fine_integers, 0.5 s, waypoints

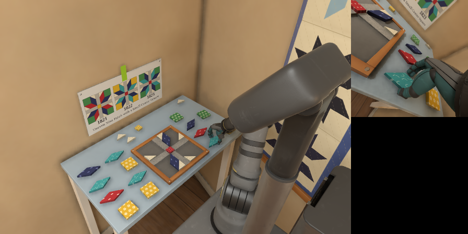R 367 -291 838, 0 0 -100, 98 -21 0, 46, tips 13 11 105, 17 69 105, 4 69 105. Base. Camera -133 481 1691, 55 -55 -63, -70 -71 1
36749,-29109,83775,-24355,-19770,-17,4557,1266,1099,10467,1735,6928,10547,363,6904,10526,0,0,0

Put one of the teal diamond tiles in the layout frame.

36798,-29109,83532,-24367,-19763,-29,2800,1266,2166,10461,1732,5868,10538,365,5764,10551,-20,12,0
